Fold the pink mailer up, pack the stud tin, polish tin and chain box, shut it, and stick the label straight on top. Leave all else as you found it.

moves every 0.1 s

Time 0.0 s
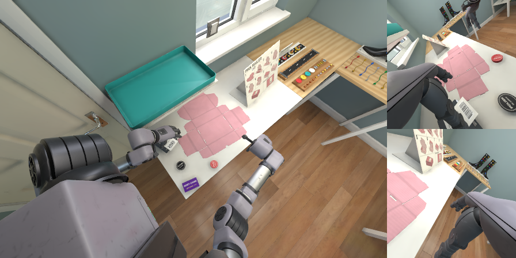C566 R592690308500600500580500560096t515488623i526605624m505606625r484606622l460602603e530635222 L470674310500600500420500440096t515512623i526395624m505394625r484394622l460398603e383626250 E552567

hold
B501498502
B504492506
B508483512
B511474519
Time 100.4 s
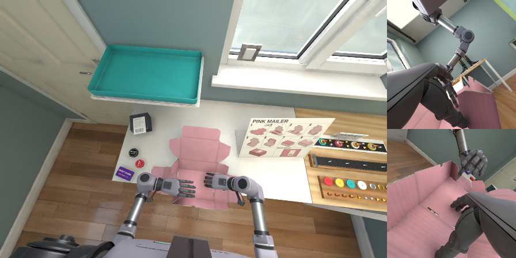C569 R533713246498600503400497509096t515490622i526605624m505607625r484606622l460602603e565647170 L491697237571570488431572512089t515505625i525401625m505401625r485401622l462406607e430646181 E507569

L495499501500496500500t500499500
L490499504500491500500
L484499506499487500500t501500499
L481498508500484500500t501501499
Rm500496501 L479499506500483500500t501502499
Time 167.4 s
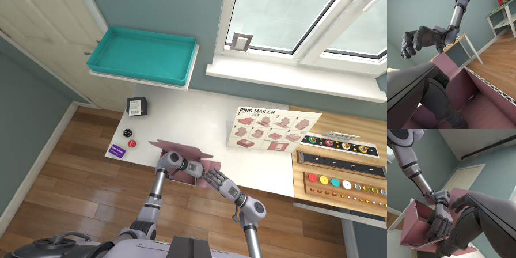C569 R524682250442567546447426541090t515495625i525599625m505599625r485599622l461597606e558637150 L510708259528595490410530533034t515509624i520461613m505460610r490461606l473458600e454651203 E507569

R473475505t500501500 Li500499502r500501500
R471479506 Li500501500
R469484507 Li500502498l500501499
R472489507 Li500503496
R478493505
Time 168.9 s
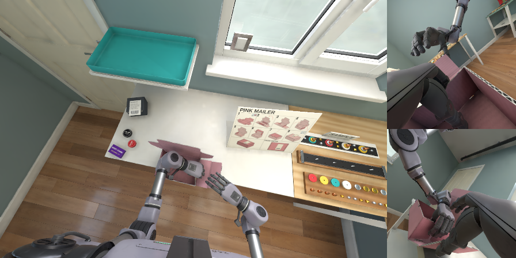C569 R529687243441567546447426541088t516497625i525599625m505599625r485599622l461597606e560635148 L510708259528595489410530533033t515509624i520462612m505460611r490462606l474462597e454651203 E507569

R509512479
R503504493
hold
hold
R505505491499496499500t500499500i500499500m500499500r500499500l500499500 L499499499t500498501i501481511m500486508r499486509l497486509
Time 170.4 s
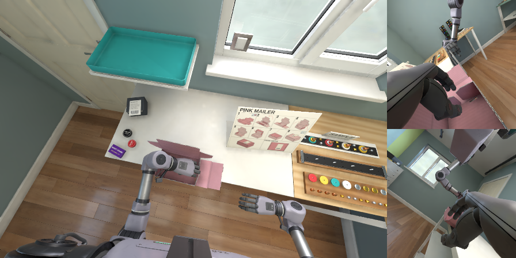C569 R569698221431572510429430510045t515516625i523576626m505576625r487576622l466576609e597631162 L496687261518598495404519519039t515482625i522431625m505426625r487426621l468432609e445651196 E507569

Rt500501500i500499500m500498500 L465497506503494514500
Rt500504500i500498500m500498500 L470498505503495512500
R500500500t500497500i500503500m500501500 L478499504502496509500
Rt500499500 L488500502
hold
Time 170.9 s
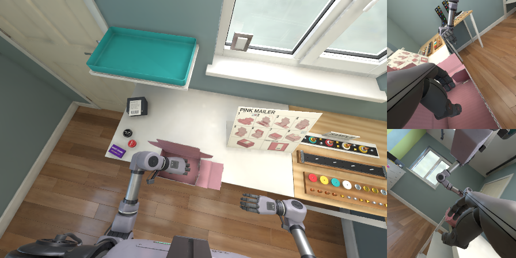C569 R569697221431572509429430509039t515520624i523574625m505574625r487575622l466575609e598631163 L484686263502600500401502513040t515481625i523426625m505426625r487426621l466425609e433650197 E507569

hold
hold
B501504497
B503516488
B506532478
B508542472
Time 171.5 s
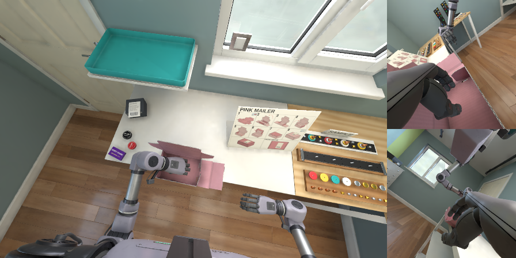C569 R564698226431572509429431509040t515519624i523574625m505574625r487575622l466575609e591631169 L478687268503600500401503513040t515481625i523426625m505426625r487426621l466425609e427650202 E507569

B509541472
B507532477
B503516488
hold
R503500499
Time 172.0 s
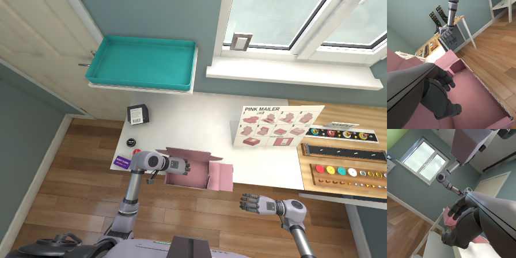C568 R567696221431572508429430509040t515519624i523574625m505574625r487575622l466575609e596629164 L481684263502600500401502512040t515481625i523426625m505426625r487426621l466425609e431648196 E507569

hold
hold
hold
hold
R502506521500500499500 L499511500
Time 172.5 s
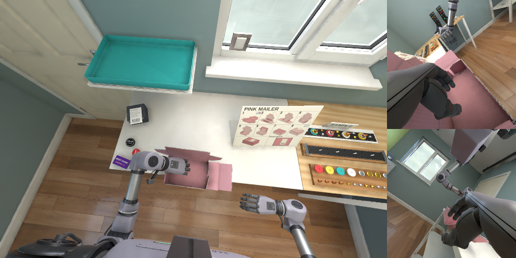C568 R567696221431572508429430509040t515519624i523574625m505574625r487575622l466575609e595629164 L481684263503600500401503512040t515481625i523426625m505426625r487426621l466425609e431648196 E507569

R503511543500500498500 L498524500501500501500
R501513553500500498500 L497536501
R499512548 L497541500502500501500
R489508534500500501500 L498538498
R481505521501500503500 L499532499
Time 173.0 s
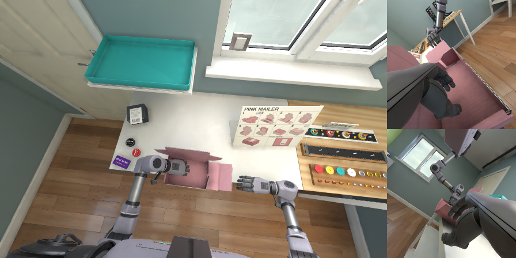C568 R566702244432572508428431509040t515519624i523574625m505574625r487575622l466575609e590640184 L480702263501600502401501512040t515481625i523426625m505426625r487426621l466425609e431648194 E507569

R485502509 L499523499
R495500503 L500515500
R501500500500500500500 L501510500
L501506500
L500506500
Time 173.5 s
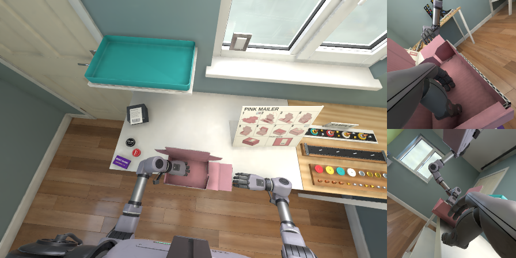C568 R562702247430571508430429508040t515519624i523574625m505574625r487575622l466575609e588641187 L479710263501600502401500512040t516481624i523426625m505426625r487426621l466425609e432648195 E507569

hold
hold
Lt498499500
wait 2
R501499499 Lt498498500
hold
R501500500 Lt497498500i500499501
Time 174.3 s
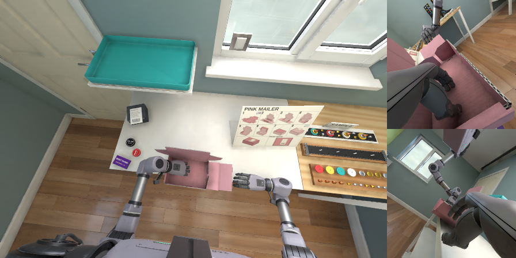C568 R562702246430571509430430508040t515519624i523574625m505574625r487575622l466575609e588641186 L480710263500600502401500512041t516481624i523426625m505426625r487426621l466425609e432648195 E507569

hold
hold
R492497503500500502500t500496500i500504500m500504500r500503500l499503500
R482493506500500503500t500493500i501507500m500507500r499507500l499506500
R475484507500500503500t500491500i501508500m500508500r499508500 Lt497497500i500498500
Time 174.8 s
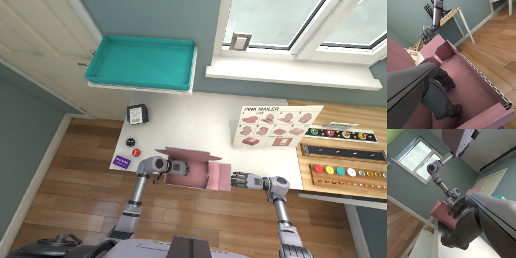C568 R557700248428569508432427508049t515515624i523579625m505579625r486579622l465580609e586642186 L480710263501600502401501512041t516482625i523427626m505426625r487426621l466425609e432648195 E507569

R471475507500500502500t500494500m500507500l499505500
R469472509500501499500m500505500 Lt496496499
R468473509500501496500m500504501 L500506499i500498500
R466477508499500494500
R462480509499500493500
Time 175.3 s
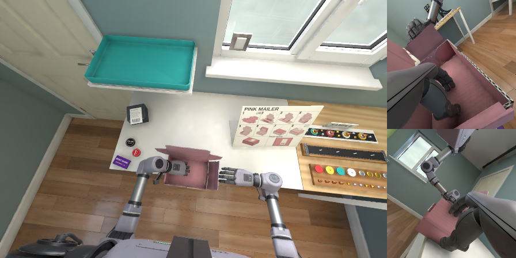C568 R539686252433573508427432509059t515510624i524583625m505585626r486583622l464583609e580643178 L479710263501600502401501512039t514480624i523426625m505426625r487426621l466425609e432648195 E507569

R459486509499500490500
R458492509499500487500
R463499507498500485500 Lt499499501
R468505505498500484500m500500499
R476509503498500483500m500499500
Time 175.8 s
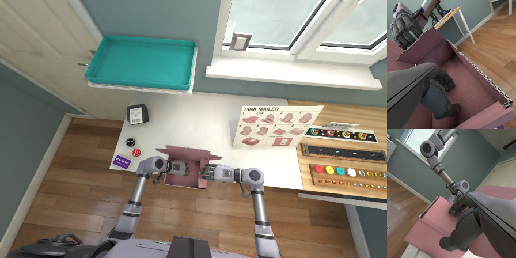C568 R520686256455589506412454511058t515510624i524582625m505584625r486583622l464583609e565646177 L479710263500600502401500512039t514479624i523426625m505426625r487426621l466425609e432648195 E507569

R482512502498500483500
R488513501498500483500 Lt500501500
R492514501498500483500
R496512500498500485500
R499509500498500489500m500499500 Li500498501
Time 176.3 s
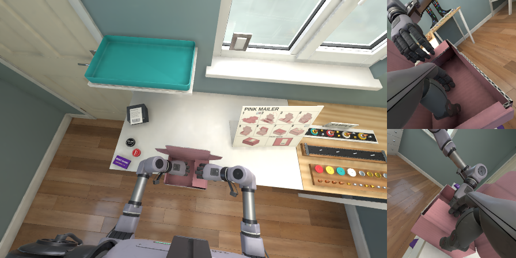C568 R516692257483599502402483512059t515510624i524583625m505585625r486583622l464583609e552648178 L479710263501600502401500512039t514480624i523426625m505426625r487426621l466425609e432648195 E507569

R500505500499500494500m500498500 Lt501501501
hold
hold
Lt501502500
Rm500499500
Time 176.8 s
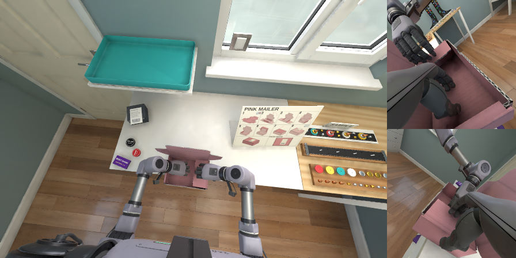C568 R516693257486599502402486512058t515510624i524583625m505583625r486583622l464583609e551648179 L480710263501600502401501512039t514480624i523426626m505426625r487426621l466425609e432648195 E507569

hold
hold
R502508499500500498500t500502500i500498500m500498500r500498500l500498500 Lt502502501
R502516499499500497500t500505500i499495500m500495500r500495500l501495500
R502519500499500497500t500505500 Li500497500
R503519500500500496500t500505500i500495500m500495500r500495500l501495500
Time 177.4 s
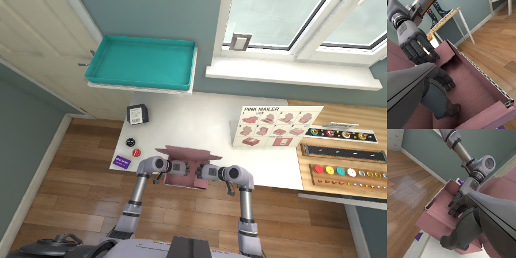C568 R516698257489599501401489512051t515514624i523579625m505580625r486579622l465579609e550648179 L480710263501600502401501513040t515480624i523425626m505426625r487426621l466425609e432648195 E507569

R503517499500500496500t500504500i500501500m500501500r500495500l501495500
R502516499499500496500t500504500r500495500l501495500 Lt501503500
R503516499499500496500t500504500r500498500l501495500
R503514500500500496500t500504500r500501500l501495500 Li500499500
R503510500500500496500t500504500r500501500l501495500
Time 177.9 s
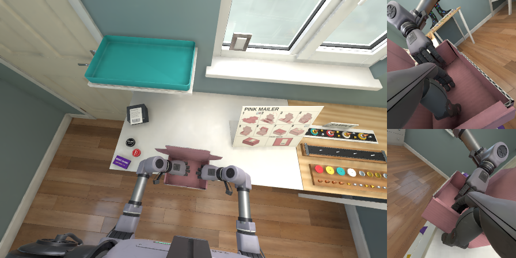C568 R518706257495600501401495512046t515519624i523580625m505581625r487576622l467572609e549648180 L480710263501600502401501512040t515480624i523425625m505426625r487426621l466425609e432648195 E507569

R502505500t500504500r500499500l501495500 Lt501503501
R503503500t500504500r500499500l500501500
R505502499500501501500t500504500l500501500
R506501499500501502500t500504500 Lt501504501i500500501
R506501499500500503500t500504500
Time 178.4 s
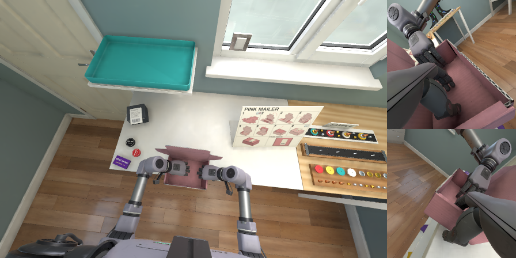C568 R519708257496600501401496512040t515526624i523580625m505581625r486578622l466573609e551648180 L480710263501600502401500512040t515480624i523425625m505426625r487426621l466425609e432648195 E507569

R505500500500500503500t500504500r500499500l500500499
R505500499500500503500t500504500r500499500l500500499
R504501497500501503500t500503500r500499500l500499500
R503502495500501503500t500503500i500499500r500499499 Lt501505501
Ri500499500r500499499 Li500500499
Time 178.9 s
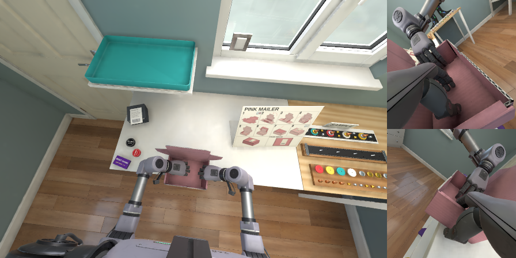C568 R520708256490600501401490512036t515531624i524582625m505582625r486580622l466577609e554648179 L480710263501600502401501512040t515480625i523425626m505426625r487426621l466425609e432648195 E507569

Rt500502500l500498500
R501501497t500502500i500499500r500499500l500499500 Li500501499
Rt500503500i500499500r500499500 Lt500506500
Rm500499500r500499500
Rt499503500m500499500r500499500
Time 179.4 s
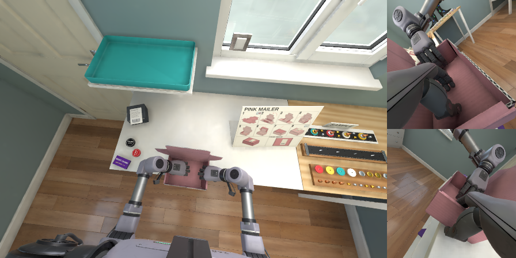C568 R520708256490599502401490512033t516535624i524582625m505582625r486581622l466577609e554648179 L480710263500600502401500512039t516480624i523426625m505426625r487426621l466425609e433648195 E507569

Ri500499500m500499500 Li500500501
Rt500503500m500499500 Lt499506501
Rt500503500m500499500r500499500
Rt500503500m500499500
Rt500503500m500499500 Li500498500
Rt500503500
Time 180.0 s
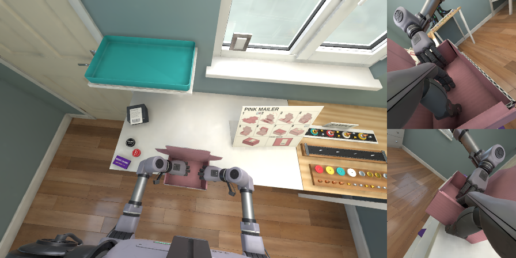C568 R520709256490599502401490512028t515539624i524583625m505583625r486581622l466577609e554648179 L480710263501600502401501512039t516481624i523427625m505426625r487426621l466425609e432648195 E507569

Rt500503500m500499500
Rr500499500l500500501 Lt499506501
R502501498500499500500t501511496i500494500m500497500 Lt498506501
R504501498500496500500t503523489i499486499m500493499r500497500l500498500
R505501497499495500500t505532482i498480497m500489498r500495499l500499500
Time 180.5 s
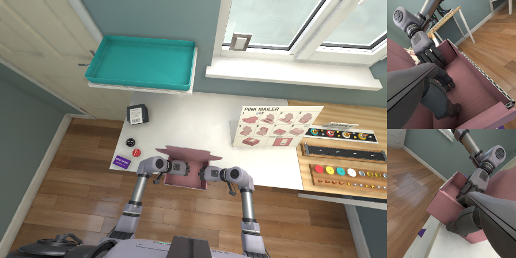C568 R521709256490599502401489510023t515545623i524583625m505583625r486582622l465578610e554648180 L480710263500600502401500512039t515480624i523426625m505426625r487426621l466425609e433648195 E507569

R505500497499503500500t504528484i498478496m500488497r500494499l500498500 Li500498501
R504500497500510500500t504526485l500497500
R502500498500502499500t504525486m500489498r500494500 Lt498508501
R502499500500492499500t505524487i499483497r500494500l500496500
R501499501500498500500t505524487r500494500l500495500 Lt499507500
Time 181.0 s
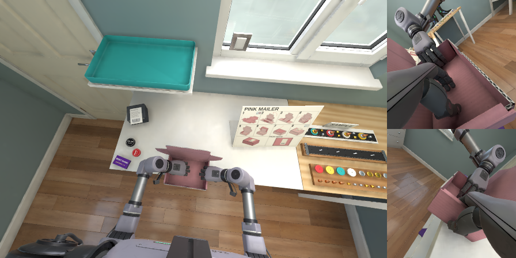C568 R522709255490599501401490509011t514550621i523577625m505577624r487576621l466575609e555648179 L480710263501600502401501512039t515480625i523427626m505426625r487426621l466425609e432648195 E507569

R500499499500509500500t505524487i499484497m500493499r500494499l500498500
R500499499500506500500 Li500497500
R501499500500498500500t506525487m500494499r500495499l500497500
R501499501500496501500l500497500
Rr500495500l500497500 Li500497500
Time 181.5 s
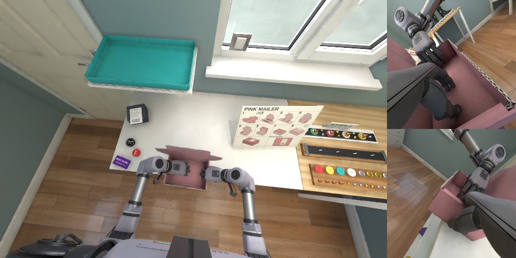C568 R522709255490600501401490511006t514552622i523573624m505573624r487573621l466574609e555648179 L480710263501600502401501512041t515482624i523427625m505426625r487426621l466425609e432648195 E507569

Ri499487497m500495499l500497500 Lt499505501
Rl500497500 Li500496500
Rt505524486r500495499l500497500
Rt506525486l500497500 Lt499505501
R499499500l500497500 Lt500504501
R498499500t506525487r500497499l499498500
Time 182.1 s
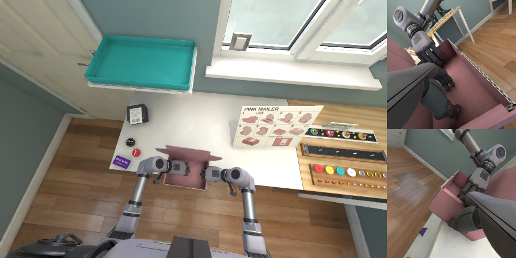C568 R522709255491600501401490511004t515552622i523571624m505571624r487571621l467572609e555648179 L480710263500600502401500512042t514482625i523424625m505426625r487426621l466425609e432648195 E507569

Rl499499500 Li500500501
Rl499499500
Rr500496499l499499500 Lt500503500
Rt506525486r500496499l499499500 Lt500502500i500501500
Rr500496499l499499500 L498503499
R498500500500501501500r500496499l499498500 L498497498t500501500
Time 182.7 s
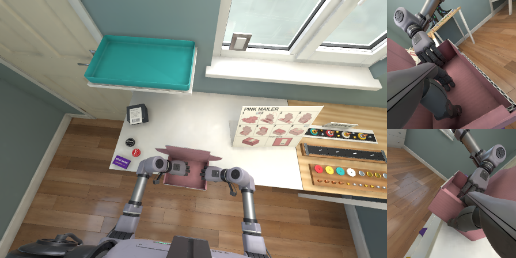C568 R522709255491600501401490511004t515552622i523571624m505571624r487571621l467573609e555648179 L480710263501600502401500512043t514483625i523424626m505426625r487426621l466425609e432648195 E507569

Rr500496499l499498500 L498487497i500501500
Rt505525487i499484496m500494498r500496499l500497501 L500476498500501500500t501498500
Rt504524487r500496499 L501466499t501497500
Rr500496499 L500456500
R499500504500501500500 L491455500499497500500
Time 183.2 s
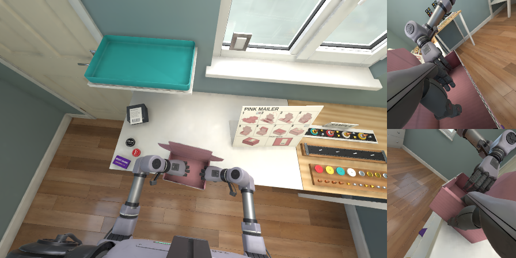C568 R522709255490599501401490512004t516554622i523573624m505572624r487570621l467570610e555648179 L479694262501600502401500513041t515482625i523425626m505426625r487426621l466425609e431648194 E507569

R498500510500502500500i499483496m500494499r500496499l500501500 L478463499499492500500t500499500
R497500518500503501500 L464475499499488500500
R496500524500504501500 L454485498499484500500
R496500529500504500500t504524487i499483496r500496499l500499500 L450491499499482500500
R495500529500504500500 L450494498499483500500
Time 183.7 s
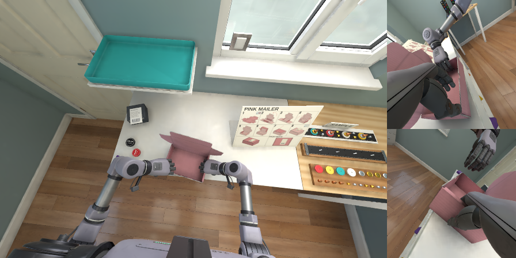C568 R520709266490599501402490518004t515554622i523573625m505572624r487570621l467570610e553650187 L460681261500600501401500489040t515481625i523425626m505426625r487426621l466425609e398636193 E507569

R496500529500505500500 L456495498500485500500
R496500529501505500500 L465496499500487500500
R498500526501504500500 L478497500500491500500
R498500521500503500500i499483496r500496499l500501500 L490499500
R499500513500502500500
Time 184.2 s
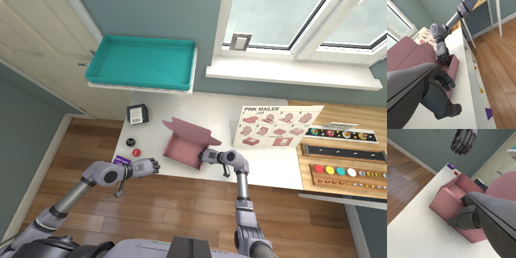C568 R518709280490600502404490525004t515554622i523573625m505572624r487570621l467570610e551651199 L444679261500600500405500470040t515481625i523425626m505426625r487426621l466425609e373615195 E507569

hold
Rt504523488i499484496r499496499l500499500
hold
R500500500
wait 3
R500501500
hold
hold
Rt502512495i500492499m500497500r500498500
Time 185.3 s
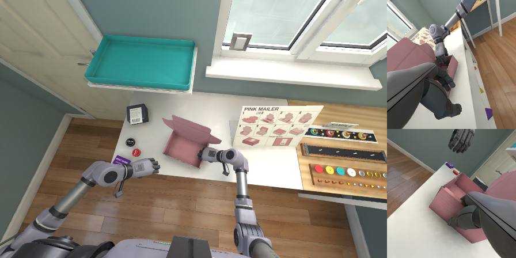C568 R518709282491600502404490526004t515553623i523573625m505572624r487570621l467570610e551651200 L444679261500600500405500470040t515481625i523425626m505426625r487426621l466425609e373615195 E507569

Rt500499500i500499500m500499500r500499500
Ri500501500m500501500r500501500l500501500
hold
Rt500500499i500501500m500501500r500502500l500502500 L500500500
Rt500499499i500501500m500502500l500502500
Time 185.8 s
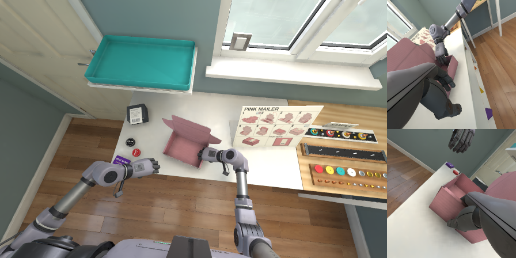C568 R518709282491600503404490526008t515551623i523575625m505573625r487572621l467571610e551651200 L444679261500600500405500470040t515481625i523425626m505426625r487426621l466425609e373615195 E507569

Rt500495499i500505500m500505500r500505500l499506500
Rt500484500i501510500m500509500r499508500l498508500
Rt500480501i501510500
Rt500481502i500505500m500504500l500502500
Rt500486501i500499500m500499500r500500501
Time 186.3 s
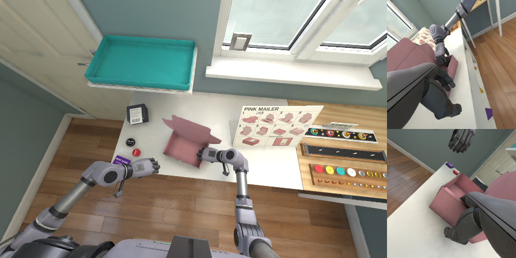C568 R518709282490600503404490526039t515530624i524585625m505582625r486580621l465579610e551651200 L444679261500600500405500470040t515481625i523425626m505426625r487426621l466425609e373615195 E507569

Rt500492501i500497500r500498500l500498500
Ri500497500m500497500r500497500l501497500
Ri500497500r500497500
Rt500499500i500497500m500497500r500497500l501497500
Ri500497500m500497500
Ri500497500m500497500r500497500l501497500
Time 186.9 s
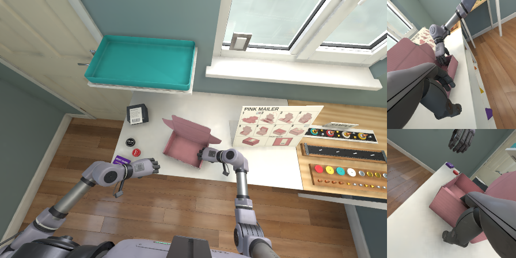C568 R518709282490600503404490526039t515524624i523579625m505576625r487575622l466574610e551651200 L444679261500600500405500470040t515481625i523425626m505426625r487426621l466425609e373615195 E507569

Ri500497500m500497500
Ri500497500m500497500r500497500l501497500
Rr500497500
Ri500498500m500497500
Ri500498500
Ri500497500m500497500
Ri500497500
Ri500497500
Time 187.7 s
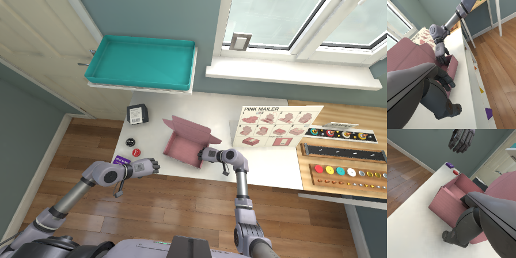C568 R518709282490600503404490526034t515524624i523573625m505571625r487571622l467571610e551651200 L444679261500600500405500470040t515481625i523425626m505426625r487426621l466425609e373615195 E507569

Ri500497500
hold
hold
hold
hold
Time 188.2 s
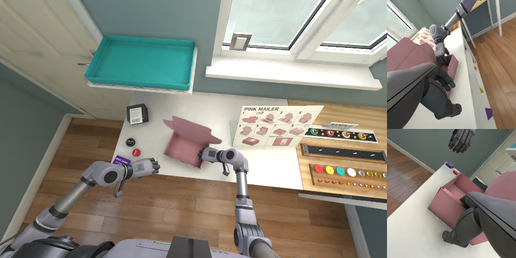C568 R518709282490600503404490526032t515524624i523571625m505570625r487571622l467571610e551651200 L444679261500600500405500470040t515481625i523425626m505426625r487426621l466425609e373615195 E507569

hold
hold
R496500501499504498500
R489500504498509495500
R487499504498509494500
R493497503500505497500
